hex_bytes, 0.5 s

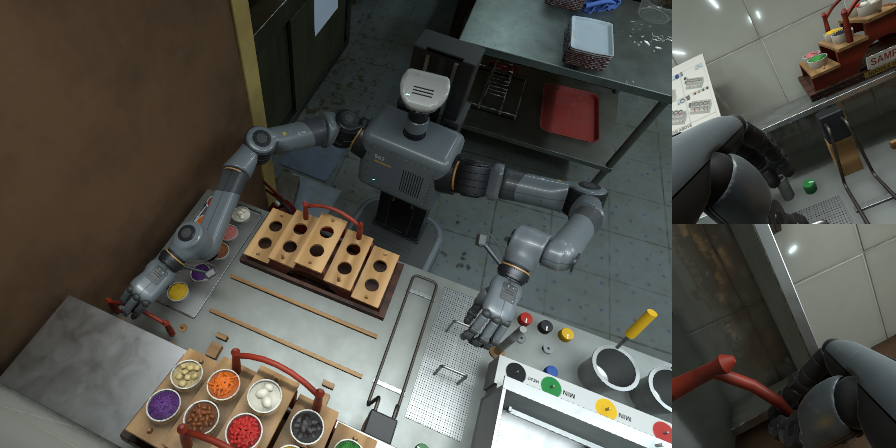R -456 968 371, -63 70 -33, -22 -57 -79, 0, tips 17 40 123, 24 51 125, 6 52 124, -13 41 61. L 318 890 312, -38 88 -29, 25 40 88, 36, tips 17 -20 124, 26 -73 125, 6 -73 125, -15 -73 121. Base. Camera 1869, 2 84 55, 100 -3 0

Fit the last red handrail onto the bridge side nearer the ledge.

99E6AE3298207F8813FFF8008008008008008008008008007FE7FF7EC8008008008008008009F3800800800800800800800800800800800800800800800
